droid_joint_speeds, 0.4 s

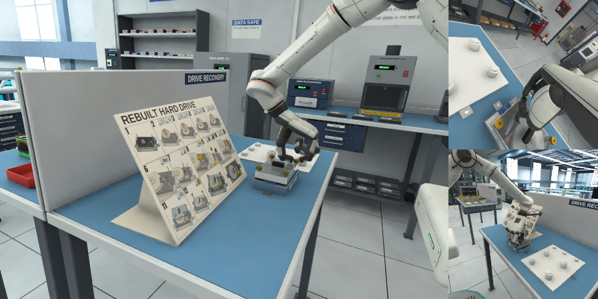R joints 14 38 93 -53 97 121, 511 -219 52, -2 0 -100, -90 -44 2, 7, tips 24 46 154, 25 86 155, 9 63 92, -14 59 82, -32 59 74. Torso joints 590. Base. Camera 341 658 369, 43 -85 -31, -88 -47 4

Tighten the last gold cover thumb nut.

[-0.15, -0.54, 0.92, -0.52, -1.29, -0.32, 0.95, 0.000, 0.000, 0.000, -0.003, 0.005, 0.003, 0.000, -0.002, 0.020, 0.000, -0.005, 0.023, 0.002, -0.006, 0.020, 0.000, 0.000, 0.000, 0.000]
